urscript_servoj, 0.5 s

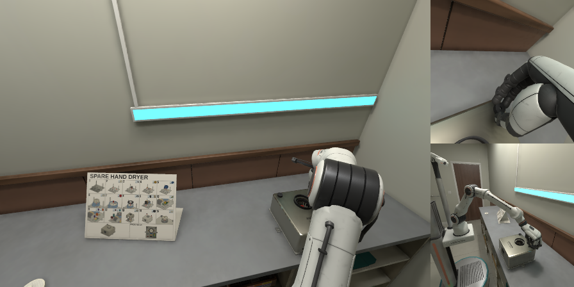R joints 44 32 84 -20 29 11, 599 -523 141, 2 -3 -100, 60 -80 3, 12, tips 13 49 176, 34 79 177, 9 85 179, -15 61 80, -31 59 73. Torso joints 541. Base. Camera 30 132 776, 86 -21 -47, -24 -97 0
servoj([0.7700, 0.5652, 1.4743, -0.3547, 0.5048, 0.1967])
rq_move(232)
set_thumb([0.013, 0.049, 0.176])
set_index([0.034, 0.079, 0.177])
set_middle([0.009, 0.085, 0.179])
set_ring([-0.015, 0.061, 0.080])
set_little([-0.031, 0.059, 0.073])
set_torso([0.541])
set_base([0.000, 0.000, 0.0000])

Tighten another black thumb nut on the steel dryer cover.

servoj([0.7441, 0.5685, 1.4671, -0.5367, 0.5507, 0.4288])
rq_move(255)
set_thumb([0.033, 0.091, 0.158])
set_index([0.030, 0.063, 0.170])
set_middle([0.007, 0.060, 0.166])
set_ring([-0.015, 0.061, 0.079])
set_little([-0.030, 0.059, 0.073])
